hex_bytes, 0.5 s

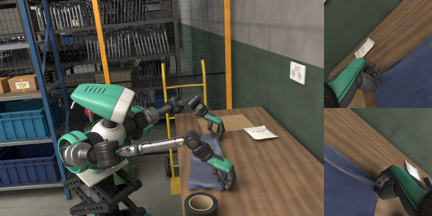R 176 622 910, 0 100 0, 99 0 -11, 2, tips 17 42 122, 21 60 125, 4 59 125, -12 57 121, -28 59 109. L 227 620 1332, 1 100 1, -99 0 12, 1, tips 18 -44 121, 21 -60 125, 4 -60 124, -13 -56 121, -28 -58 109. Camera 642, -3 31 95, 100 10 0

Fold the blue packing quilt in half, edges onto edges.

7FC7A680F800800800AFC7F978580A7FF86480680085880580087880480085E801800800800800800800FE8800800800800800800800800800800800800800800800
